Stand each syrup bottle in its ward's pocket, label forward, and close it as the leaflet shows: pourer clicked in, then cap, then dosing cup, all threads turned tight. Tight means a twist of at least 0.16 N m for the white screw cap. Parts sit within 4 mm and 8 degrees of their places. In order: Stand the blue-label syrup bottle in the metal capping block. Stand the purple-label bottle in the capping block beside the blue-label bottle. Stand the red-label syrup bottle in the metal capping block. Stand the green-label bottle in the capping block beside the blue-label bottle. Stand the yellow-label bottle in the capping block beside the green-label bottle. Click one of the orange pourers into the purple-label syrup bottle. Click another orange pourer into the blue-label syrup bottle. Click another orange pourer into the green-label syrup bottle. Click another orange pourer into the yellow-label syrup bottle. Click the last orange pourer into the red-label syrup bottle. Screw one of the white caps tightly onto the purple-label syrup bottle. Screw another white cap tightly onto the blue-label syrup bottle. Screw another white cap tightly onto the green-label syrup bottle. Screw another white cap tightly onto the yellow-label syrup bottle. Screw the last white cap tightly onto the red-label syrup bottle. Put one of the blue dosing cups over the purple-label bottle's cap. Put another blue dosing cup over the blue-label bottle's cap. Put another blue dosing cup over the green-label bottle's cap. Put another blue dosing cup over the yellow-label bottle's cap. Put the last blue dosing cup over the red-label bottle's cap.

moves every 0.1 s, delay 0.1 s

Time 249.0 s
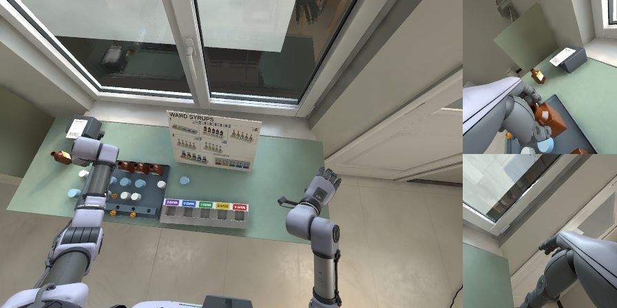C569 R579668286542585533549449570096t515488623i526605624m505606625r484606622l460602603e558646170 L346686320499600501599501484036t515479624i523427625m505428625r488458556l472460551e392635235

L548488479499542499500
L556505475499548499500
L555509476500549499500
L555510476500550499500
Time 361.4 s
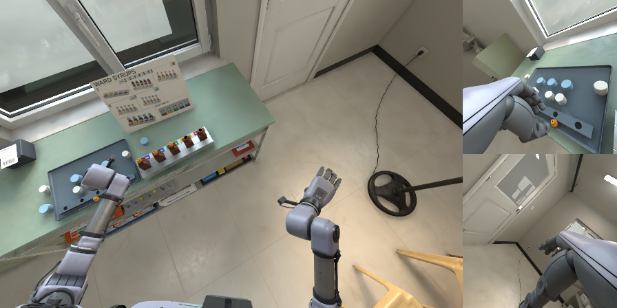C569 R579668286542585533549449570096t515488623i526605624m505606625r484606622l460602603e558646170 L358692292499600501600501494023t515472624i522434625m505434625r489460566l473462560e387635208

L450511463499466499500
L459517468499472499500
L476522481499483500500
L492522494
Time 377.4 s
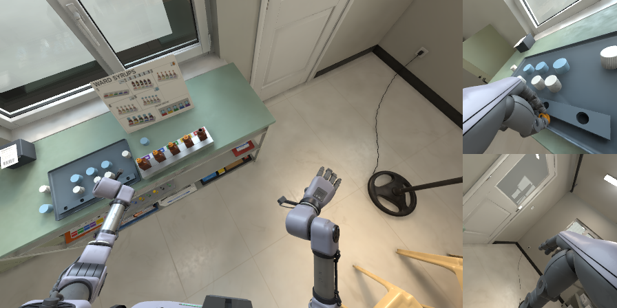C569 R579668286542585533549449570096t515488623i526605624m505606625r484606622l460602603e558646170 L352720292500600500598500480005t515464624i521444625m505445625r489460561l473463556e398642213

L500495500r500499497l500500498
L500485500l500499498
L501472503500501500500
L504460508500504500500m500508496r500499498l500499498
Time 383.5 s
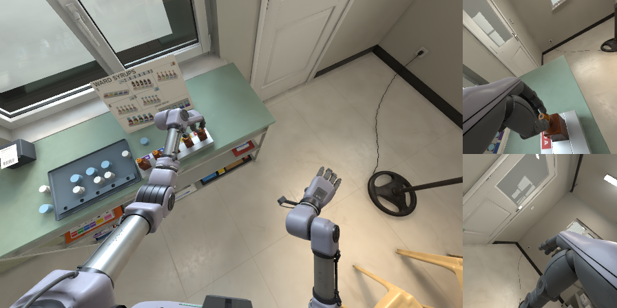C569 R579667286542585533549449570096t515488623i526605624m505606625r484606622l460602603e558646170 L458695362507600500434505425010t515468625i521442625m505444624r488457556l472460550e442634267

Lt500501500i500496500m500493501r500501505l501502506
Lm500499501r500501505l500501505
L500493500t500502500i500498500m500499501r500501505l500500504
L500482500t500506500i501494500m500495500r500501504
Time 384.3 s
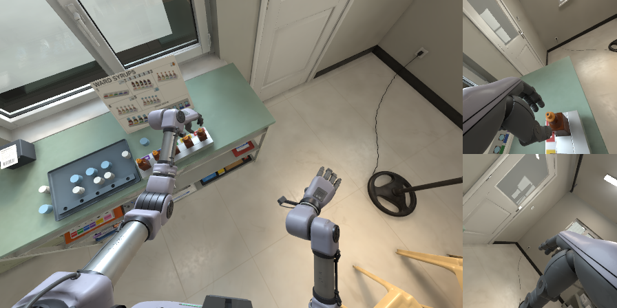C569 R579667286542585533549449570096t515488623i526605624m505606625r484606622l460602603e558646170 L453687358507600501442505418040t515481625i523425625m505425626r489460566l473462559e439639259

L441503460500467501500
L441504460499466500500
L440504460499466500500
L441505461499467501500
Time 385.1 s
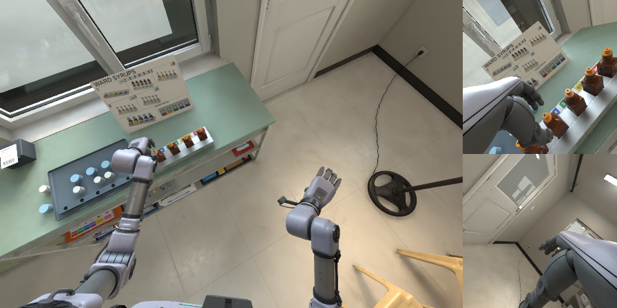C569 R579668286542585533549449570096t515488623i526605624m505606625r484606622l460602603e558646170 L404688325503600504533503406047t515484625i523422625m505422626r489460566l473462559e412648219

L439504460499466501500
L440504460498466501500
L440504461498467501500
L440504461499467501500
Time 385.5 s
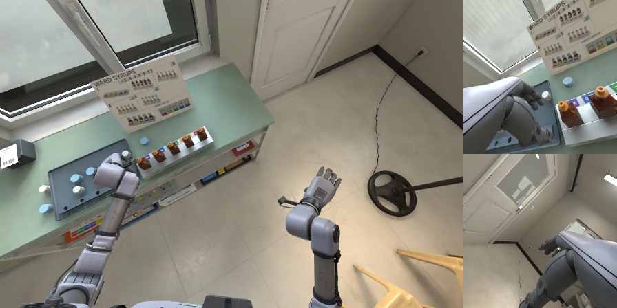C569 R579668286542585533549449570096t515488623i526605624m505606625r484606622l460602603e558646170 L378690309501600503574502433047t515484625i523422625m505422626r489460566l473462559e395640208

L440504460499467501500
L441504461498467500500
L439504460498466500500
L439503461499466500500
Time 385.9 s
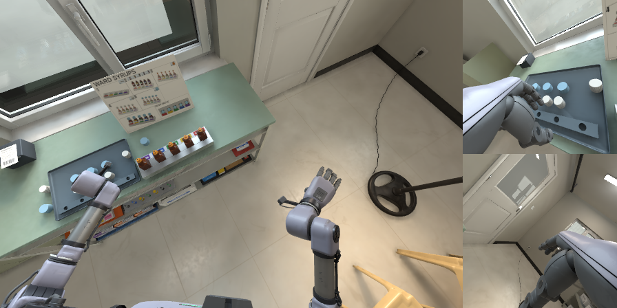C569 R579668286542585533549449570096t515488623i526605624m505606625r484606622l460602603e558646170 L353692292500600502597501475047t515484625i523422625m505422626r489460566l473462559e379627203

L441505461499467500500
L444507463499468500500
L456515470499475500500
L475525484499486500500
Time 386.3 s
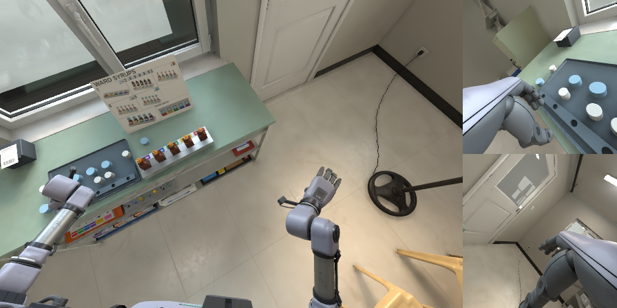C569 R579668286542585533549449570096t515488623i526605624m505606625r484606622l460602603e558646170 L328694276500600501597500524047t515484625i523422625m505422626r489460566l473462559e369615206

L492525493
L500514498499499500500
L500503500
hold
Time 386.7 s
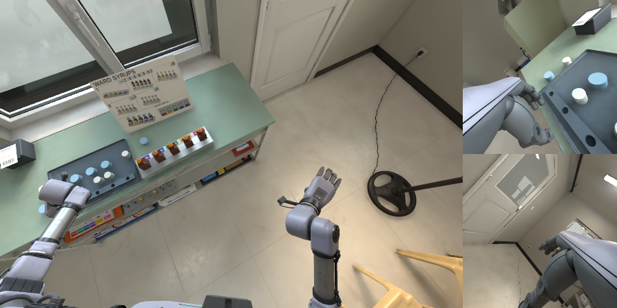C569 R579667286542585533549448570096t515488623i526605624m505606625r484606622l460602603e557646170 L321702271500600500593500536047t515484625i523422625m505422626r489460566l473462559e373622209

hold
hold
B501501501
B506503504
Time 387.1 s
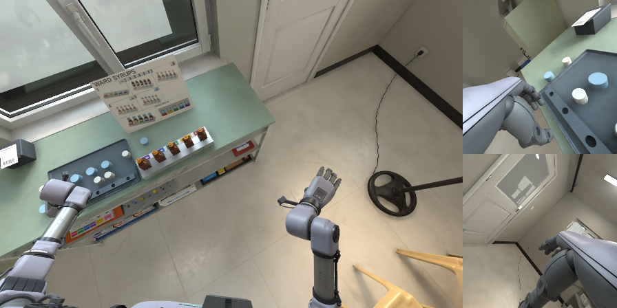C569 R579668286542585533549449570096t515488623i526605624m505606625r484606622l460602603e558646170 L321702271500600500593500536047t515484625i523422625m505422626r489460566l473462559e374622209

B515507509
B526513515
B536518521
B544522526
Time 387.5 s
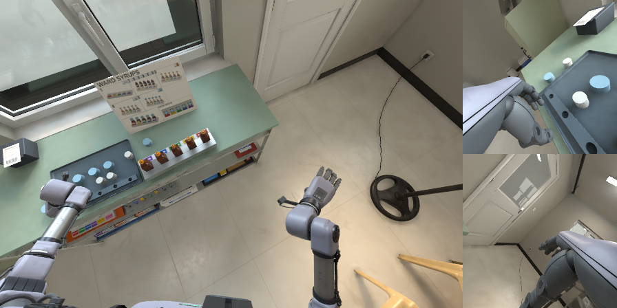C569 R580668286542585533549449570096t515488623i526605624m505606625r484606622l460602603e557646170 L321703271500600500593500536047t515484625i523422625m505422626r489460566l473462559e373622209

B550525530
B556529533
B559531536
B560532537
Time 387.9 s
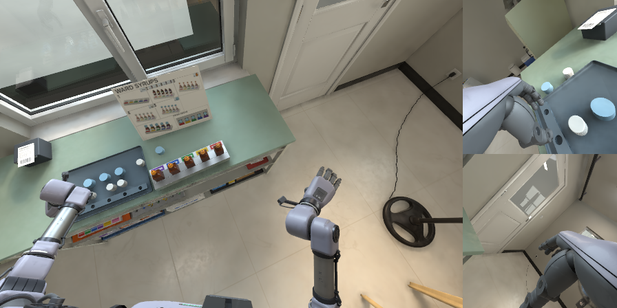C569 R579667286542585533549448570096t515488623i526605624m505606625r484606622l460602603e557646170 L321703271500600500593500536047t515484625i523422625m505422626r489460566l473462559e373622209

B558530535
B556528533
B553527532
B548525529
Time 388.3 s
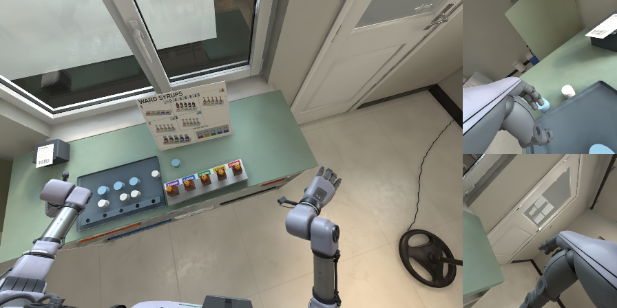C569 R579668286542585532549449570096t515488623i526605624m505606625r484606622l460602603e557646170 L321703271500600500593500536047t515484625i523422625m505422626r489460566l473462559e374622209

B539520524
B530515518
B520510512
B511505506
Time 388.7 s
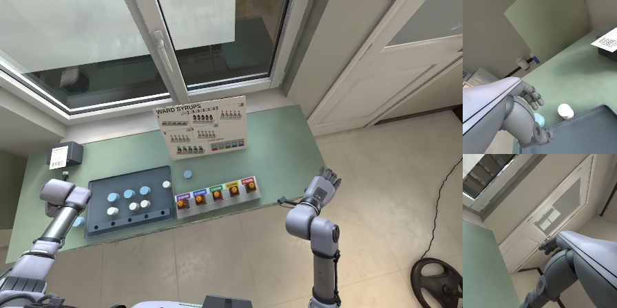C569 R579668286542585532549449570096t515488623i526605624m505606625r484606622l460602603e557646170 L321702271500600500593500536047t515484625i523422625m505422626r489460566l473462559e374622209

hold
hold
hold
hold
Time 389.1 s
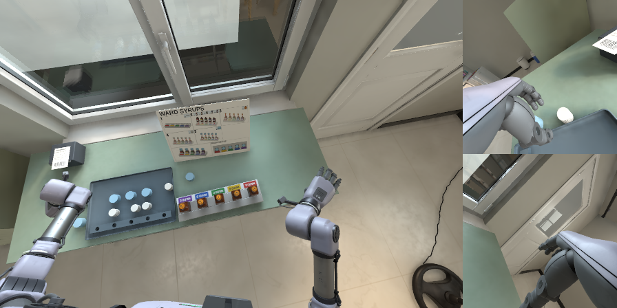C569 R579668286542585532549449570096t515488623i526605624m505606625r484606622l460602603e557646170 L321703271500600500593500536047t515484625i523422625m505422626r489460566l473462559e374622209

hold
hold
L496507504500502500500
L492514509500505500500
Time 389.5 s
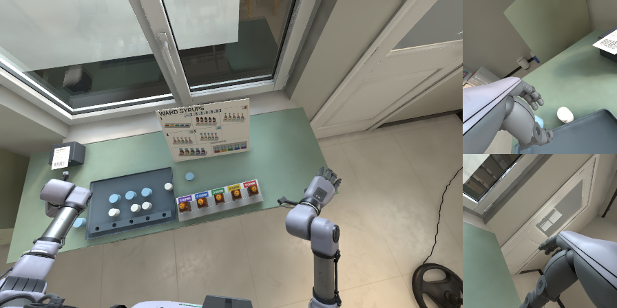C569 R579668286542585533549449570096t515488623i526605624m505606625r484606622l460602603e558646170 L321703271500600500593500536047t515484625i523422625m505422626r489460566l473462559e374622209

L489521513500507500500
L488525514500509500500
L491527511501507501500
L495527506501504501500
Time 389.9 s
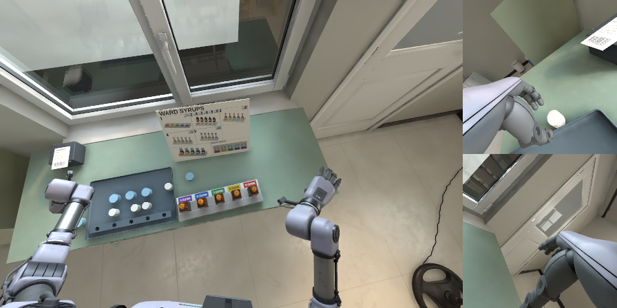C569 R579668286542585533549448570096t515488623i526605624m505606625r484606622l460602603e557646170 L317711276501600499596500526047t515484625i523422625m505422626r489460566l473462559e380629218

L498523502
L500516501
L500509500
L500503500
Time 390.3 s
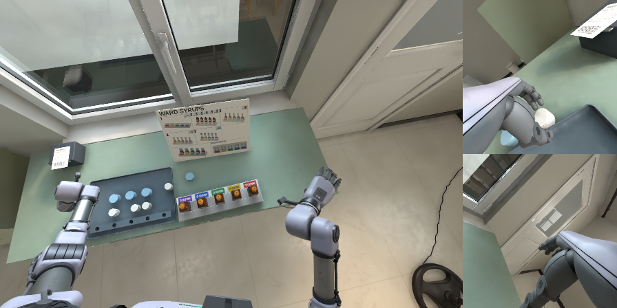C569 R579668286542585533549448570096t515488623i526605624m505606625r484606622l460602603e557646170 L316720277500600500597500523047t515484625i523422625m505422626r489460566l473462559e387633227

hold
hold
Lt500495500i500503500m500504500
Lt500492500i499507500m500508500
Lt500489500i499510500m500510500
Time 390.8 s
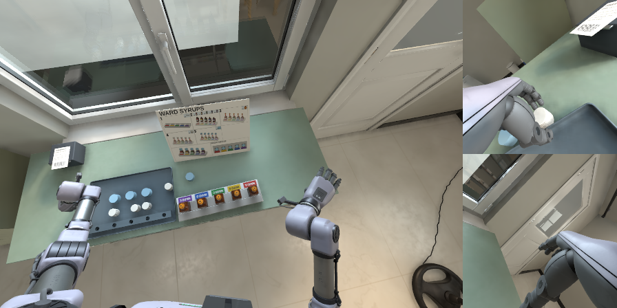C569 R579668286542585533549449570096t515488623i526605624m505606625r484606622l460602603e558646170 L316721277500600500597500523046t515483625i523422625m505423626r489460566l473462559e387633228

Lt500493500i499511500
Lt500496500i500505500m500506500
Lt500501500m500501500
Lt500493498i500502499m500504498
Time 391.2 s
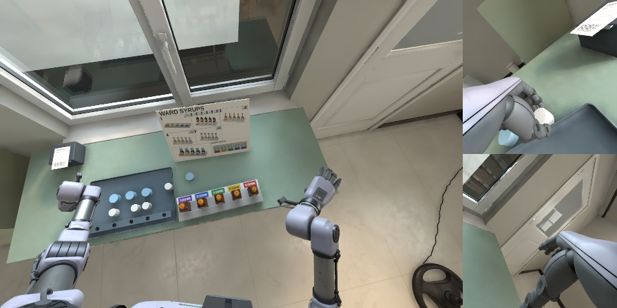C569 R579668286542585533549449570096t515488623i526605624m505606625r484606622l460602603e558646170 L315721277500600500597500523029t515475625i522432626m505431626r489460566l473462559e387633228

Lt501486496i500505498m500506497r500500497l500500498
Lt501481495i499508498m500509497
Lm500509497r500500497l500500497
Lr500500497
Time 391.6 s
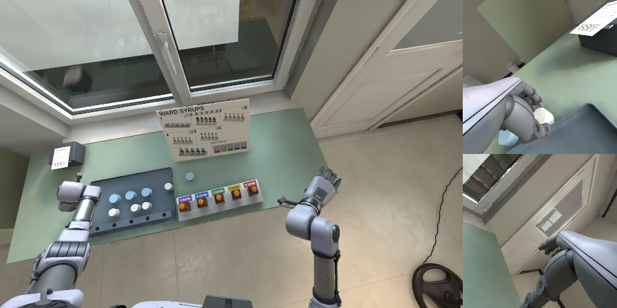C569 R579668286542585533549449570096t515488623i526605624m505606625r484606622l460602603e558646170 L316721277500600500597500523027t515474624i522433625m505432625r489460564l473462558e387633228

Ll500500498
Lr500500497l500500498
hold
Lr500499497l500499498
L500495500
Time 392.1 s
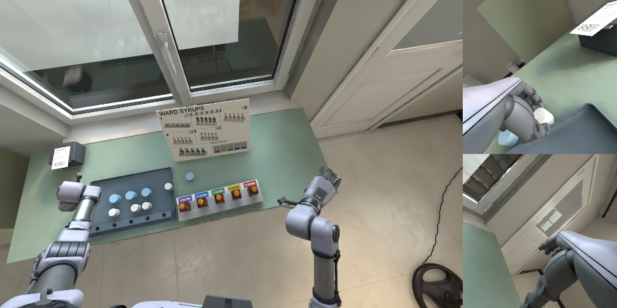C569 R579668286542585533549449570096t515488623i526605624m505606625r484606622l460602603e558646170 L316721277500600500597500523026t515473624i522433625m505432626r489460560l473462555e387634228

L500485500r500499498l500499498
L508475503
L523468508500502500500t502484496i499508498r500499498l500499498
L540469514499504499500
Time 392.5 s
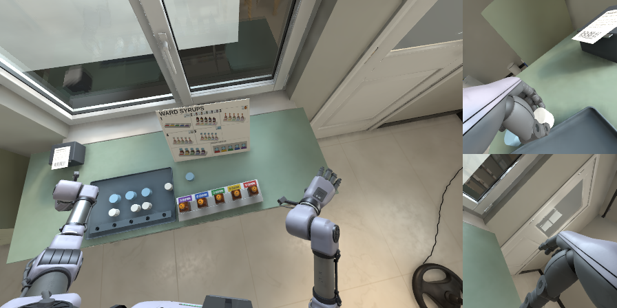C569 R579668286542585533549449570096t515488623i526605624m505606625r484606622l460602603e558646170 L317715278499600500597501523026t515473624i522433625m505432626r488459557l473461552e384632221

L553473518499505499500
L560477520500506499500
L562479520500506499500
L561480521500506499500
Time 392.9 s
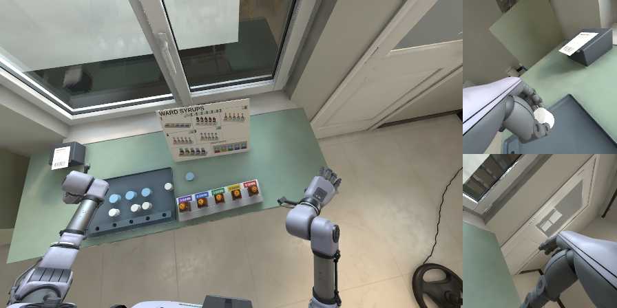C569 R579668286542585533549449570096t515488623i526605624m505606625r484606622l460602603e558646170 L337703285499600500599501516026t515473624i522433625m505432625r488458556l472460551e382631212

L560479522500506499500
L561479522500506499500
L562480521499506499500
L561480521499506500500
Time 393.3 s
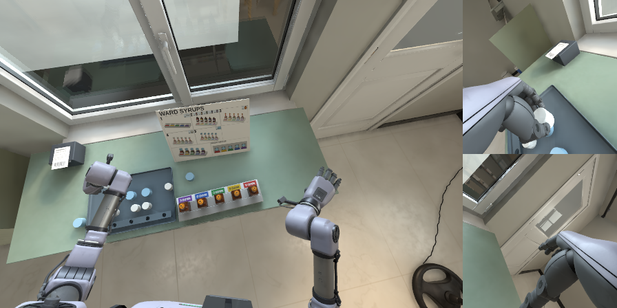C569 R579668286542585533549448570096t515488623i526605624m505606625r484606622l460602603e557646170 L363694293500600500600500508026t515473624i522433625m505432625r488458556l472460551e394640213

L560480522500506500500
L554482520500505499500
L544485516500504499500
L528490510500503500500
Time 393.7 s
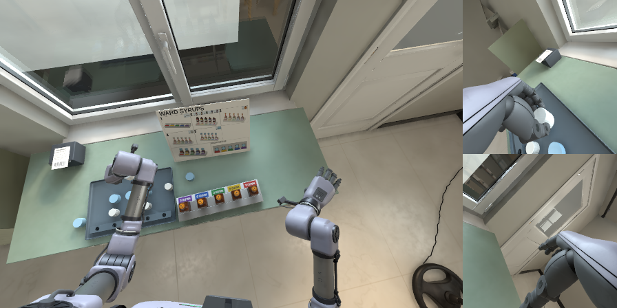C569 R579667286542585533549448570096t515488623i526605624m505606625r484606622l460602603e557646170 L387685301500600500600500499026t515473624i522433625m505432625r488458556l472460551e416649220

L513496504
hold
hold
hold
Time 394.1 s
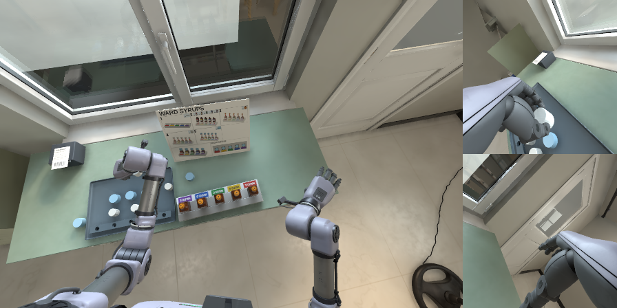C569 R579668286542585533549449570096t515488623i526605624m505606625r484606622l460602603e557646170 L395683304500600500600500497026t515473624i522433625m505432625r488458556l472460551e424650223

B497499498
B489495493
B479490486
B467485478
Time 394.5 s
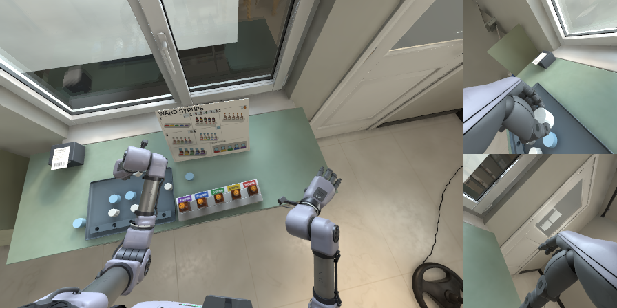C568 R579668287542585533549448570096t515488623i526605624m505606625r484606622l460602603e558646170 L394683304500600500600500497026t515473624i522433625m505432625r488458556l472460551e424650222

B457481472
B450478467
B445476463
B440474460
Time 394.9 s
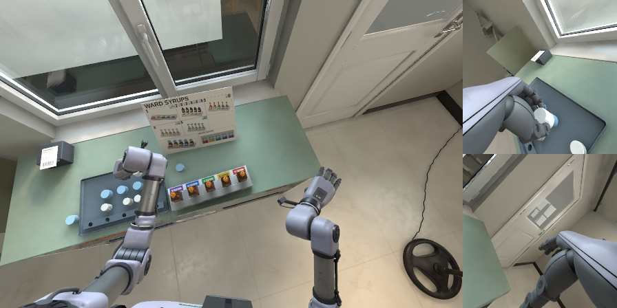C569 R579668286542585532549449570096t515488623i526605624m505606625r484606622l460602603e558646170 L395683304500600500600500497026t515473624i522433625m505432625r488458556l472460551e424650223

B439473460
B440474460
B445476463
B452479467
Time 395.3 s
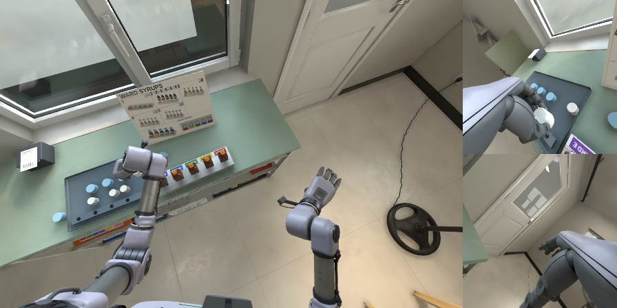C569 R579668286542585533549449570096t515488623i526605624m505606625r484606622l460602603e558646170 L395683304500600499600500497026t515473624i522433625m505432625r488458556l472460551e424650223

B458481472
B468485478
B479490485
B491496493
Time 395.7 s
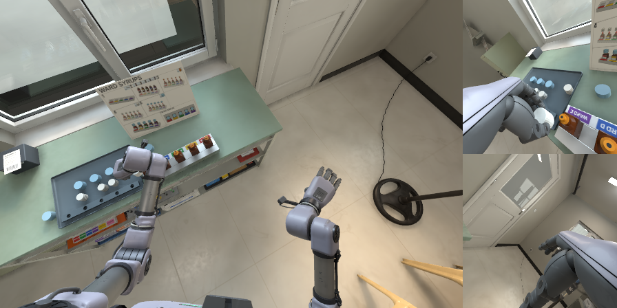C569 R579668286542585533549449570096t515488623i526605624m505606625r484606622l460602603e558646170 L395683303500600499600500497026t515473624i522433625m505432625r488458556l472460551e424650223

hold
hold
hold
hold
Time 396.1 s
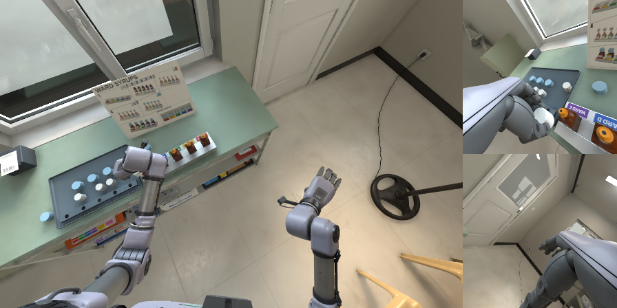C569 R579668286542585533549448570096t515488623i526605624m505606625r484606622l460602603e558646170 L395683304500600500600500497026t515473624i522433625m505432625r488458556l472460551e424650223

hold
hold
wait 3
Lt503484496r500499500l500499500
hold
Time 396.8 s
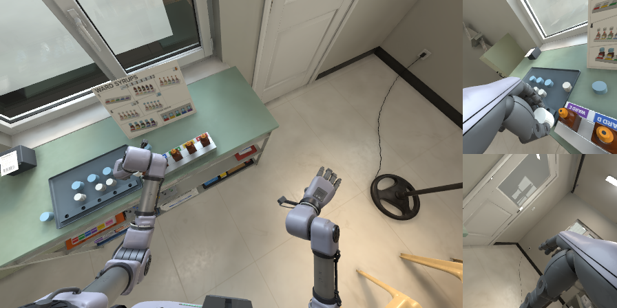C569 R579668286542585533549449570096t515488623i526605624m505606625r484606622l460602603e558646170 L395683304500600500600500497026t515473624i522433625m505432625r488458556l472460551e424650223

L499501502
L497502510
L494505517
L493509521
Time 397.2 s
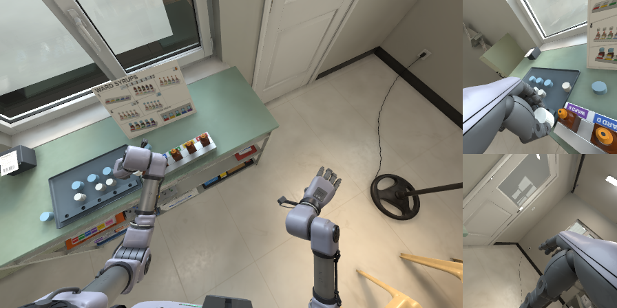C569 R579668286542585533549449570096t515488623i526605624m505606625r484606622l460602603e558646170 L394683305500600500600500497026t516474624i522433625m505432625r488457556l472460551e424650224

L494513518
L497515510
L499514503
L500509499
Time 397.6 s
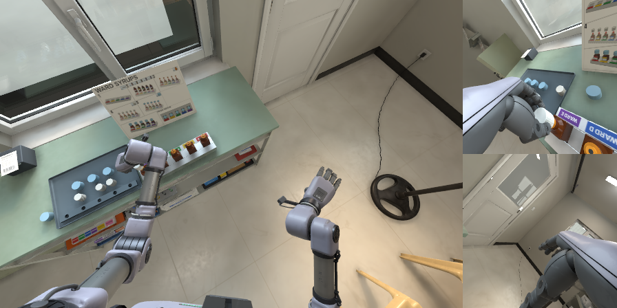C569 R579668286542585533549448570096t515488623i526605624m505606625r484606622l460602603e557646170 L392689312500600499600500497026t516474624i522433625m505432625r488457556l472460551e424649230

L500506499t500484496
L500505500
L500505500
hold
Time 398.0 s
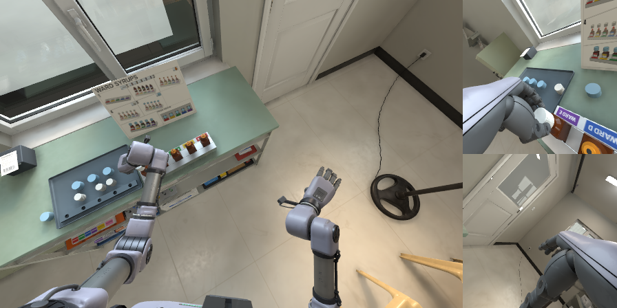C569 R579668286542585533549449570096t515488623i526605624m505606625r484606622l460602603e558646170 L392692312500600500600500497026t515474624i522433625m505432625r488457556l472460551e424649230

L500501500
hold
hold
L501503500
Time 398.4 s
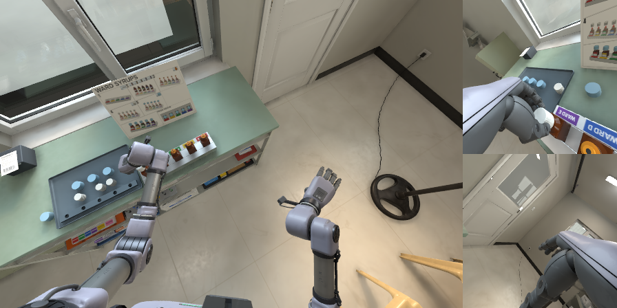C569 R579668286542585533549449570096t515488623i526605624m505606625r484606622l460602603e558646170 L392693312500600500600500497026t515474624i522433625m505432625r488457556l472460551e424649230

L501505500500502500500
L500504500500514500500
L500502500500527500500
L500501499500539500500
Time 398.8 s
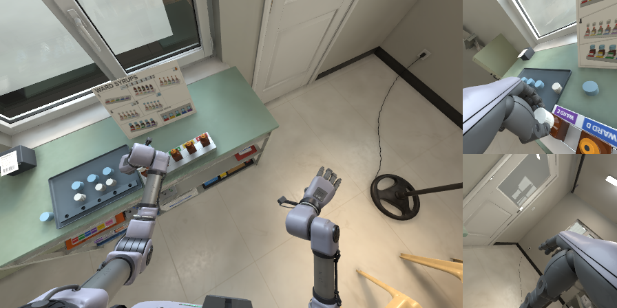C569 R579667286542585533549448570096t515488623i526605624m505606625r484606622l460602603e558646170 L392694313500600500599500489026t515474624i522433625m505432625r488457556l472460551e424650228

L500501499500547499500
L500501499500551499500
L500501499501551499500
L500501499501551499500
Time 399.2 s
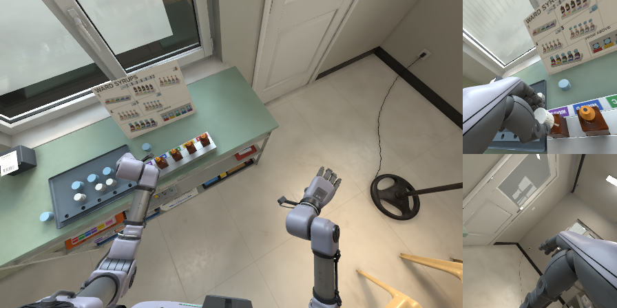C569 R579668286542585533549449570096t515488623i526605624m505606625r484606622l460602603e558646170 L392694312500600499573499432026t515474624i522433625m505432625r488457556l472460551e413648214

L500501499501551499500
L500501499501551499500
L500501499500551499500
L500501499500551499500
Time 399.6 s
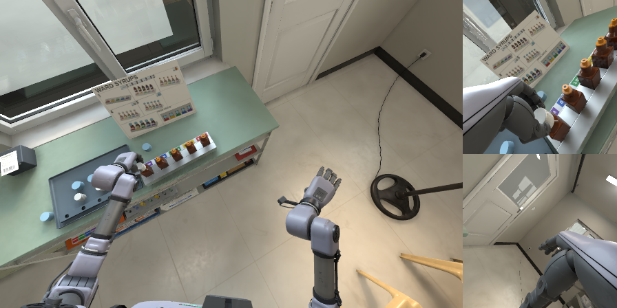C569 R579668286542585533549449570096t515488623i526605624m505606625r484606622l460602603e558646170 L392694312500600499507499400026t515474624i522433625m505432625r488457556l472460551e392638207

L499501499500552499500
L499501499500551499500
L499501500500551499500
L499501500500551499500
